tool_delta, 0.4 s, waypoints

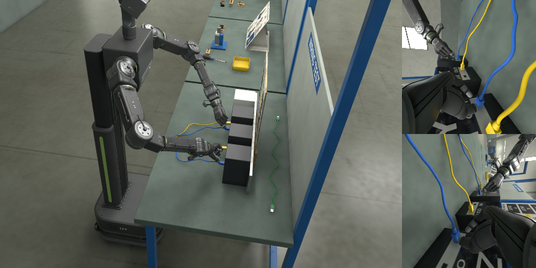R 155 1239 1363, 64 76 -9, 14 0 99, 7, tips 18 26 104, 12 54 106, 6 38 53, -8 36 47, -19 35 42. L 200 1246 1649, 64 76 -11, 15 2 99, 7, tips 13 -27 104, 13 -56 105, 5 -38 53, -8 -36 47, -18 -35 43. Base. Camera 1329, 3 62 78, 100 -5 0

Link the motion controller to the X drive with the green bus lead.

R475490399514532532510t494492500i500506499m500499509r500497506l501498507 L471507386498521480510t500508500i499496500m500501508r500502507l501502506 B500500500
